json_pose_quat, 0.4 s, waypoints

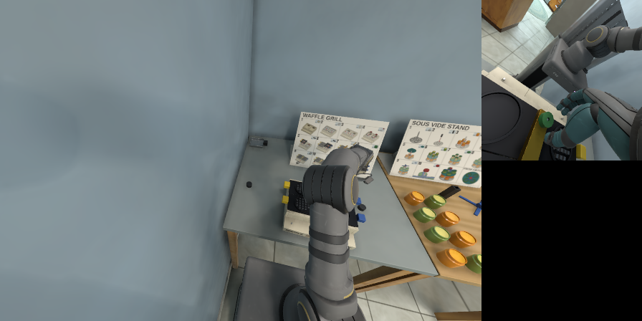R 394 -76 133, 7 13 -99, -92 38 -1, 42, tips 12 12 105, 20 67 106, 5 67 106. Base. Camera 18 176 694, 69 15 -71, 21 -98 0
{"arm": {"position": [0.394, -0.076, 0.133], "rotation": [0.064, -0.555, 0.828, 0.034], "gripper": 0.042, "thumb": [0.012, 0.012, 0.105], "index": [0.020, 0.067, 0.106], "middle": [0.005, 0.067, 0.106]}, "base": [0.000, 0.000, 0.000]}

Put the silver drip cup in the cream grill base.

{"arm": {"position": [0.444, -0.036, 0.157], "rotation": [0.027, -0.731, 0.681, 0.041], "middle": [0.006, 0.067, 0.106]}}
